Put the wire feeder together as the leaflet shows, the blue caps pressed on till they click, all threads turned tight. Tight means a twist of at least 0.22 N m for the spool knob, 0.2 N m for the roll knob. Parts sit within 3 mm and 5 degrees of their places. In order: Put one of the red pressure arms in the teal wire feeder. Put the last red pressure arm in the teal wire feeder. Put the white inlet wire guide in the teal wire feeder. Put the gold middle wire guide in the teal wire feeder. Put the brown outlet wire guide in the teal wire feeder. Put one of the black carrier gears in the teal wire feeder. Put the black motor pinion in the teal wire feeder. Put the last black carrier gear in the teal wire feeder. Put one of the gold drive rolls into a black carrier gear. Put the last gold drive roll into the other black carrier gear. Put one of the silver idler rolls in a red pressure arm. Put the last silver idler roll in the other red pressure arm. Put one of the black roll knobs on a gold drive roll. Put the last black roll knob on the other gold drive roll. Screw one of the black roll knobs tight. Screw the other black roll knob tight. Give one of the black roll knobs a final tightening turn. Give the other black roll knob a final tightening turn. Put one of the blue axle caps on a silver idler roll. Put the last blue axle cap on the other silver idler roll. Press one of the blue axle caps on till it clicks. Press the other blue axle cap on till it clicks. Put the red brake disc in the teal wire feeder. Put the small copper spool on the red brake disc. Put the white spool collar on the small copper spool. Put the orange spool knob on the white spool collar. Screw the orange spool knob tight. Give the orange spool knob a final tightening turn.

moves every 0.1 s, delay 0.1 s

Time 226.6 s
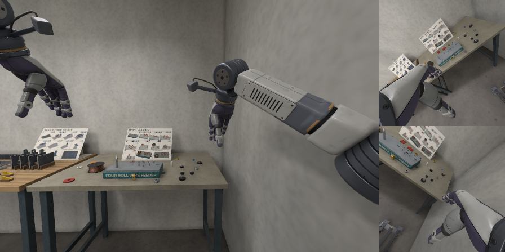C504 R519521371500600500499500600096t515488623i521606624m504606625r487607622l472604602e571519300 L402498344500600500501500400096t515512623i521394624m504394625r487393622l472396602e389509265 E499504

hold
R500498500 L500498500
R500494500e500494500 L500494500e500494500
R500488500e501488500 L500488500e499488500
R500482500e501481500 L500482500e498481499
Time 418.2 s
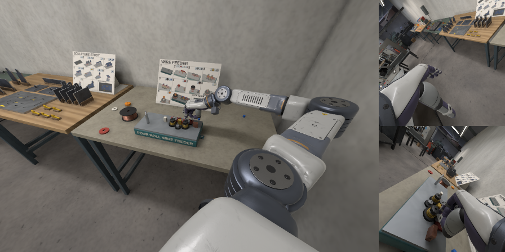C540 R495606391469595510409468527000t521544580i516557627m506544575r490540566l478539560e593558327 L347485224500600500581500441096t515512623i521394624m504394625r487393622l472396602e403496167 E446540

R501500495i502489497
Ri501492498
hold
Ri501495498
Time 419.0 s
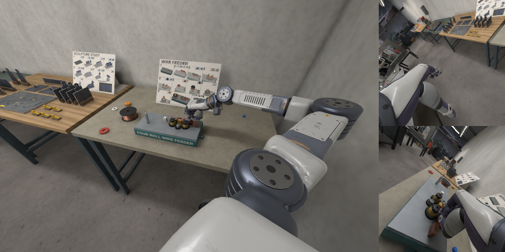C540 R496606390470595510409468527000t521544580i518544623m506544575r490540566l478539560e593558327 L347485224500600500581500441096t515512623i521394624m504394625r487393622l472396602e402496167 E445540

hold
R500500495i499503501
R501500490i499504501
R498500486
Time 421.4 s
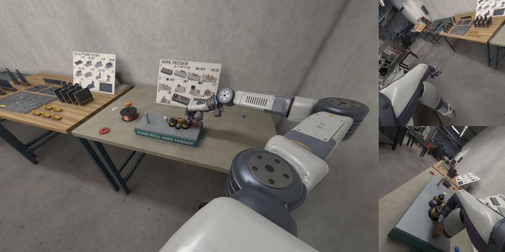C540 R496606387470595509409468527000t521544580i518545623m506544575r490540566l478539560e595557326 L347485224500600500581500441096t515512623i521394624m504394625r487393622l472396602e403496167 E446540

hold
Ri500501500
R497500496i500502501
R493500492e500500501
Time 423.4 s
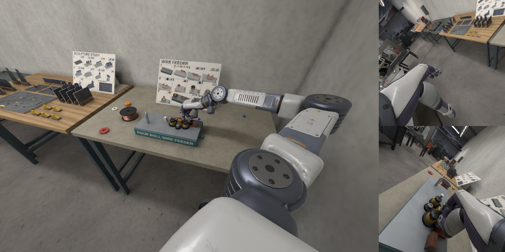C540 R490606391469595509409468527000t521544580i517551626m506544575r490540566l478539560e590557332 L347484224500600500581500441096t515512623i521394624m504394625r487393622l472396602e402495167 E446540

R494489502500495497500i500498499
R497485501499488494500i500499500
R499483500498476489500
R500484499499467485500i500499500
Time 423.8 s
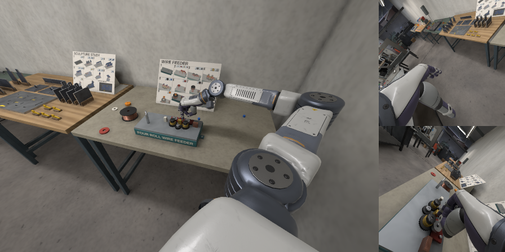C540 R489602392476597504404476513000t521544580i517549625m506544575r490540566l478539560e586557337 L347484224500600500581500441096t515512623i521394624m504394625r487393622l472396602e402496167 E446540

R500487496500464484500
R501490494501467484500
R502493493502473487500
R503497494502481491500
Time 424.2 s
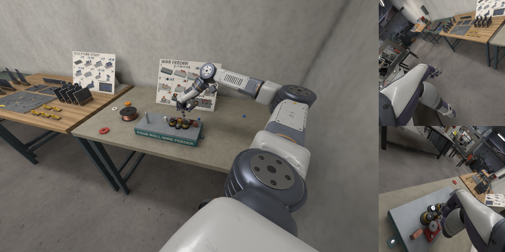C540 R490597390496600499405496470000t521544580i517548624m506544575r490540566l478539560e574557347 L347485224500600500581500441096t515512623i521394624m504394625r487393622l472396602e403495167 E445540

R503501494501489495500
R503504496501495497500
R502505498
R501505499
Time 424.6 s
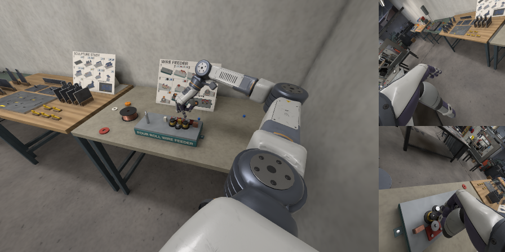C540 R491598388501600500408501460000t521544580i517548624m506544575r490540566l478539560e572557348 L347484224500600500581500441096t515512623i521394624m504394625r487393622l472396602e402495167 E445540

hold
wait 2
Ri500501501
Rt499500511i499512503m500500506
Rt497488533i500532504m499506526
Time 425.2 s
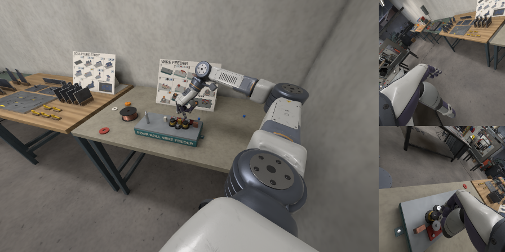C540 R491599388501600500408501460000t521544581i517548625m506544575r490540566l478539560e573557348 L347484224500600500581500441096t515512623i521394624m504394625r487393622l472396602e402495167 E445540

Rt495461542i503545502m499531544l501500499
Rt495449530i506545497m500556541
Rt497457510i506531495m500548523
Rt499477498m502531504
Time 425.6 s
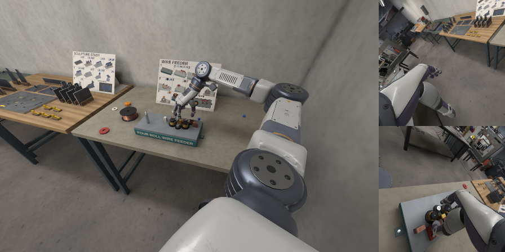C540 R491599388501600500408501460083t515497625i522598627m505592626r490540566l478539559e573557348 L347484224500600500581500441096t515512623i521394624m504394625r487393622l472396602e402495167 E445540

Rt500491498m501514500
Rm501508499
Ri501504499
hold
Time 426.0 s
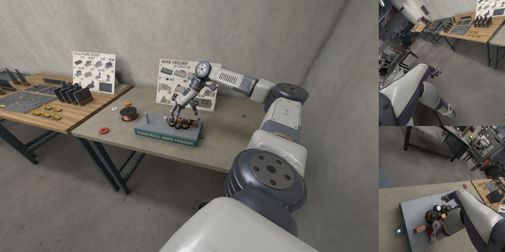C540 R491599388501600500408501460096t515488623i523603625m506606625r490540566l478539559e573557348 L347484224500600500581500441096t515512623i521394624m504394625r487393622l472396602e402495167 E445540

Rt500504501i501497500m500495500
R500503499t500512501i500487500m500487500
R500506499t500515501i500487500m500487500
R500508498500500501500t500513500i500489500m500488500
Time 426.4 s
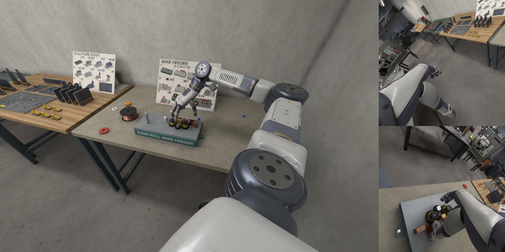C540 R491600388501600500408501460080t515499624i524593625m506595625r490540566l478539559e573557348 L347484224500600500581500441096t515512623i521394624m504394625r487393622l472396602e402495167 E445540

R500507499t500512500i500487500m500488500
R501507499t500513500i500487500m500488500
R500508499t500513500i500488500m500488500
R500508499t500511500i500495500m500488500
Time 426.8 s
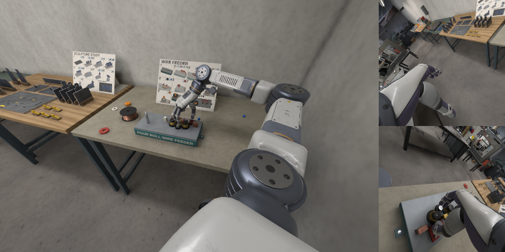C540 R491603387500600500408500460050t515514624i524578625m506580625r490540566l478539559e573557348 L347484224500600500581500441096t515512623i521394624m504394625r487393622l472396602e402496167 E445540

R500508500t500508500i500495500m500495500
R500507500t500502500i500496500m500495500
R500507500t500499500i500499500m501500500
R500505500t500503500i500498500m500497500r500500499
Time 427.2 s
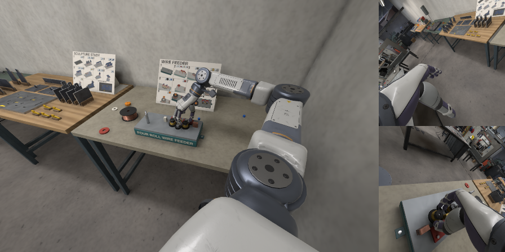C540 R491606387500600500408500460038t515520624i524573625m506573625r490540566l478539559e573557348 L347484224500600500581500441096t515512623i521394624m504394625r487393622l472396602e402495167 E445540

Rt500502500r500499500
Rt500505499i500497499m500497499r500500499
Rt499500500i500499500m500499500r500500501
hold
Rt500503501i500497501m500496501
Rt500505500i500496500
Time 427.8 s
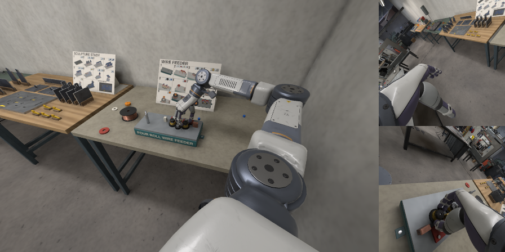C540 R491606387500600500408500460033t515523624i524571625m506571625r490540566l478539559e573557348 L347484224500600500581500441096t515512623i521394624m504394625r487393622l472396602e402495167 E445540

Rt500506500i500495500m500495500
Rt500506500i500494500m500494500
Rt500505500m500494500
Rt500500499i500495500m500499500
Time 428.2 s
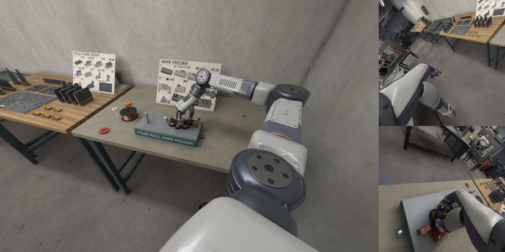C540 R491606387500600500408500460021t515529625i524564626m506565626r490540566l478539559e573557348 L347484224500600500581500441096t515512623i521394624m504394625r487393622l472396602e402496167 E445540

Rt500505498i500498499m500497498r500500499
Rt501515496i499494498m500493497r500500497l501501498
Rt502523493i498491497m500489496
Rt502518495i498492498m500492497r500500497l501501497
R500500500500506500500m499491497r500500497
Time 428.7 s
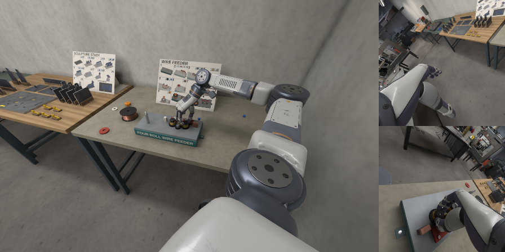C540 R491607387500600500408500460018t515530624i524563625m506563625r490540564l479540558e573557348 L347484224500600500581500441096t515512623i521394624m504394625r487393622l472396602e402495167 E445540

R500500500500518500500i499492497m499491496r500500497l500500498
R500500500500528500500r500500497l500500498
R500500500500533500500
R500499500500534500500t502518494i498492497r500501497l500501498e519501484
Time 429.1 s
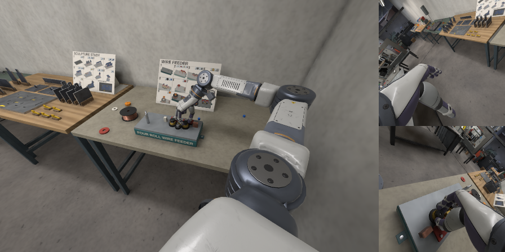C540 R491607387500600500401500485018t515530624i524563625m506563625r490540560l479540555e579556343 L347484224500600500581500441096t515512623i521394624m504394625r487393622l472396602e402496167 E445540

R500499500500534500500l500501498 Le500500499
R500499500500534501500r500501497l500501498e514500488
R500500500500534501500t501517495i499492498m500492497l500501498
R500500500500534500500
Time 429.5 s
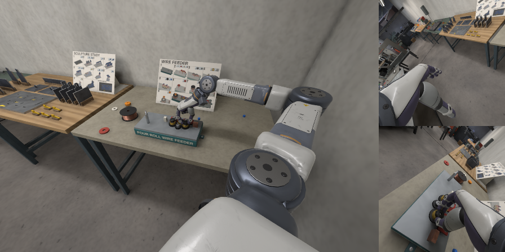C540 R491606387500600500405500530018t515531624i523563625m506563625r490541557l478541552e584556338 L347484224500600500581500441096t515512623i521394624m504394625r487393622l472396602e403496167 E446540

R500499500500534500500r499501499
R500500500500534500500
R500500500500534500500
R500500501500534500500
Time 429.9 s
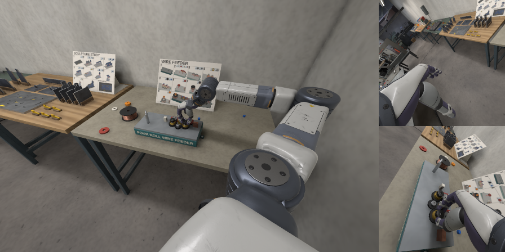C540 R491606387500600500427500569018t514531624i524563625m506564625r490542556l478542551e585555338 L347484224500600500581500441096t515512623i521394624m504394625r487393622l472396602e403495167 E446540

R500500501500535500500
R500500501500534500500
R500500501500534500500
R501500501500535500500
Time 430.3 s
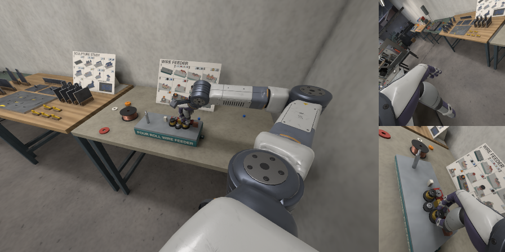C540 R491606387500600500465500594018t513531624i524563625m506564626r490542556l478542551e580555343 L347484224500600500581500441096t515512623i521394624m504394625r487393622l472396602e403495167 E445540

R501500501500535500500t505519494i498491497m500489496r500501500
R501500501500534500500t506522493i498490497m499488495
R501500500500534499500t507524491i498489496m499487494
R501500500500489500500t508524491
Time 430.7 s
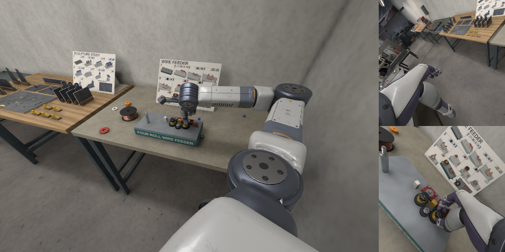C540 R491606387499600500510500600017t512531624i524562625m506564626r490543556l478542551e571557350 L347484224500600500581500441096t515512623i521394624m504394625r487393622l472396602e403495167 E445540

hold
Rt510525491i498491497
Rt505524491i497489496
hold
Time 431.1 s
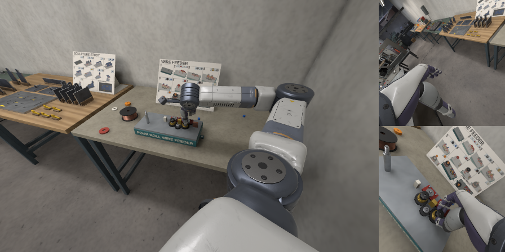C540 R491606387499600500494500600017t516531624i524563625m506563625r490543556l478542551e575556346 L347484224500600500581500441096t515512623i521394624m504394625r487393622l472396602e402495167 E445540

R499500500500503500500
R500500500500508500500
R500500500500513500500
R500500500500515500500
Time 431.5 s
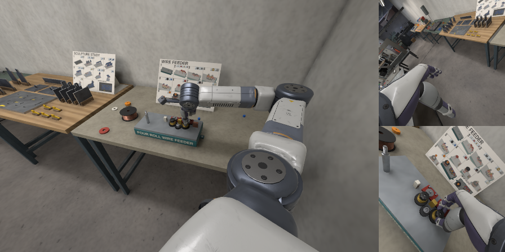C540 R491606387499600500501500600017t515531624i523563625m506563625r490543556l478542551e573556348 L347484224500600500581500441096t515512623i521394624m504394625r487393622l472396602e402495167 E445540

R500500500500516500500
R501500500500516500500
R501500500500516500500
R501500500500516500500
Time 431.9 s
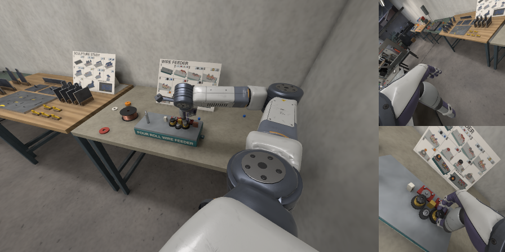C540 R491606387499600501521500598017t512531624i524562625m506564625r490543556l478542551e569557351 L347484224500600500581500441096t515512623i521394624m504394625r487393622l472396602e403495167 E445540

R501499500499513500500
Rt510524492
R502500500500503499500
Rt512524492
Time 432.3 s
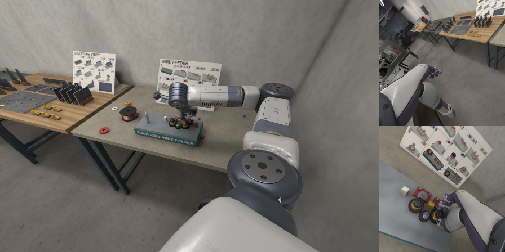C540 R491606387499600500534500594017t511531624i524562625m506564625r490543556l478542551e566558352 L347484224500600500581500441096t515512623i521394624m504394625r487393622l472396602e403495167 E445540

hold
R500500500500500500500
hold
Rt513525491
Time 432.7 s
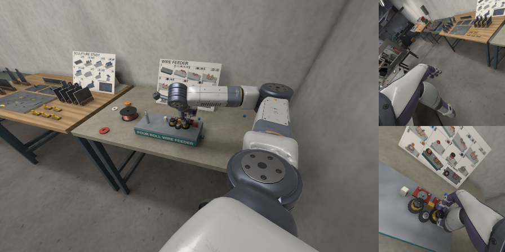C540 R491606387500600501534500594017t511531624i524562625m506564625r490543556l478542551e565558353 L347484224500600500581500441096t515512623i521394624m504394625r487393622l472396602e403495167 E446540

hold
Rt511521493i498491498m499488496
Rt505509498i499496499m500495498
R501500500t499499500i500501500m500501500
Rt500497500i500503500m500503500
Rt501496500i500505500m500504500
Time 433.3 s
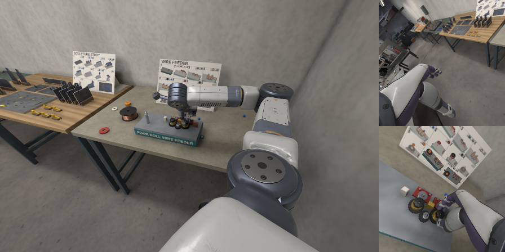C540 R491606387499600501534500594020t510529624i524563625m506566625r490543556l478542551e565558353 L347484224500600500581500441096t515512623i521394624m504394625r487393622l472396602e403495167 E445540

Rt501497500
Rt500497500i500501500m500501500
Rt502498500r500498504l500500503
Rt503499500i500501500r500499504l501498505
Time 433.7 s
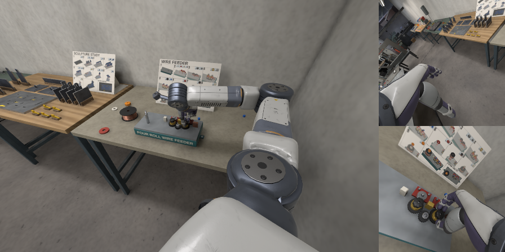C540 R491606387499600501534500594027t511526624i524567625m506569626r490543556l478542551e565558353 L347484224500600500581500441096t515512623i521394624m504394625r487393622l472396602e402495167 E445540

R500495500500495500500t503500500r500499507l500499503
R500489500500488500500r500499505l501498504
R499485501500476500500r500499505l501499504
R497486501499465500500r500500502l501499503
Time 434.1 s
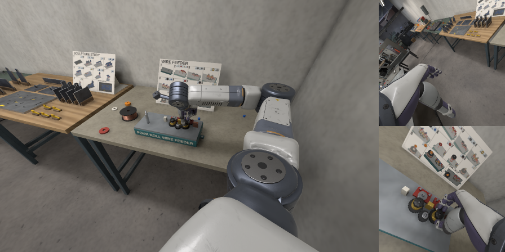C540 R491604387500600500524500597028t514525624i524568625m506568625r490540564l478540557e569557351 L347484224500600500581500441096t515512623i521394624m504394625r487393622l472396602e403495167 E445540

R495489502499457500500r500500502l500500502
R493491502500453501500
R492493502500452501500
R492494503500452501500
